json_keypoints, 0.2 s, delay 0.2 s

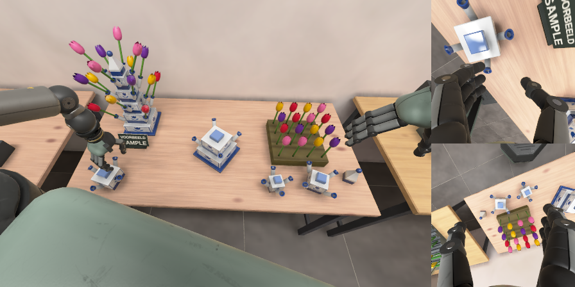R 490 -269 466, 0 0 -100, 0 100 0, 126, tips 0 -75 145, 23 74 147, 0 74 147, -23 74 147. L 351 537 164, 1 0 -100, 96 -29 0, 61, tips 0 40 145, 23 -38 147, 0 -38 147, -23 -38 147. Base. Head 19 55. Camera 122 25 829, 53 18 -82, 33 -95 0
{"right": {"points": [490.7, -269.0, 586.2, 490.5, -342.1, 466.2, 490.5, -196.0, 466.2], "thumb": [0.0, -75.3, 145.1], "index": [23.0, 73.6, 146.7], "middle": [0.0, 73.6, 146.7], "ring": [-23.0, 73.6, 146.7]}, "left": {"points": [350.4, 536.7, 284.4, 389.8, 525.6, 164.6, 312.6, 548.9, 164.2], "thumb": [0.0, 40.0, 144.7], "index": [23.0, -38.3, 146.8], "middle": [0.0, -38.3, 146.8], "ring": [-23.0, -38.3, 146.8]}, "base": [0.0, 0.0, 0.000], "head": [0.333, 0.967]}

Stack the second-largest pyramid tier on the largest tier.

{"right": {"points": [490.6, -269.2, 586.2, 490.4, -342.2, 466.2, 490.5, -196.1, 466.2]}, "left": {"points": [307.6, 593.7, 264.9, 348.2, 593.7, 145.0, 267.2, 596.3, 144.9], "thumb": [0.0, 40.1, 144.6], "index": [23.0, -38.1, 146.9], "middle": [0.0, -38.1, 146.9], "ring": [-23.0, -38.2, 146.9]}}
